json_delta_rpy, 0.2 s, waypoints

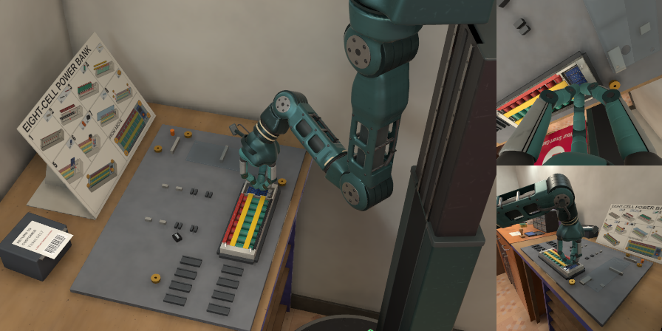R 284 -183 64, 0 0 -100, -98 -22 0, 1, tips 0 -7 154, 8 5 154, -9 5 153. Base. Camera 345 1035 1267, -2 -73 -68, -100 3 0

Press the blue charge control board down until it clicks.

{"arm": {"position": {"x": 0.2, "y": -1.1, "z": -15.5}, "rotation": {"roll": 0.4, "pitch": 0.1, "yaw": 0.8}, "grip": 0.00, "thumb": {"thumb_x": 0.0, "thumb_y": 5.0, "thumb_z": -3.0}, "index": {"index_x": -6.0, "index_y": -4.0, "index_z": -3.0}, "middle": {"middle_x": 6.0, "middle_y": -3.0, "middle_z": -3.0}}, "base": {"forward": 0.2, "left": 0.0, "turn_left": 0.0}}
